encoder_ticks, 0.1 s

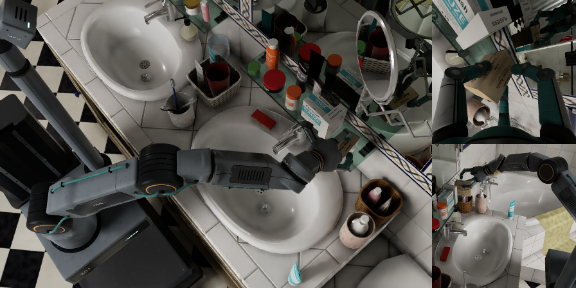R joints -54 54 57 49 43 -33, 427 728 318, -5 82 -56, 83 35 43, 45, tips 0 -34 146, 19 11 143, -30 18 146. Torso joints 586. Camera 696 187 1471, -39 21 -90, 62 78 -9
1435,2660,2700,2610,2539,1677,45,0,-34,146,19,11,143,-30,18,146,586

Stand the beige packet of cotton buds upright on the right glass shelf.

1415,2742,2543,2522,2564,1784,30,0,-25,144,19,11,143,-22,7,143,586
